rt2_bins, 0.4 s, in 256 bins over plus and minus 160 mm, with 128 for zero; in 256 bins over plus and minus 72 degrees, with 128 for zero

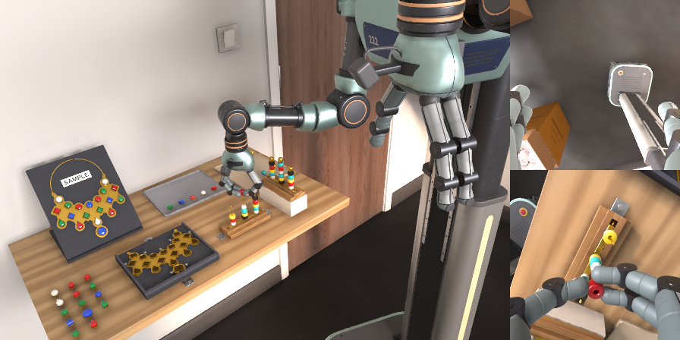R 423 -219 105, 0 0 -100, 78 -63 0, 5, tips 0 -14 129, 12 5 130, -12 12 131. L 349 385 495, 0 0 -100, 0 -100 0, 126, tips 0 75 145, 12 -74 147, -12 -74 147. Base. Camera 630 745 739, -22 -84 -49, -95 29 -8

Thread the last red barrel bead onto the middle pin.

0 127 128 115 128 128 128 251 128 128 128 128 128 128 128 128 128 128 128 128 128 128 128 0 128 128 128 128 128 128 128 128 128 128 128 128
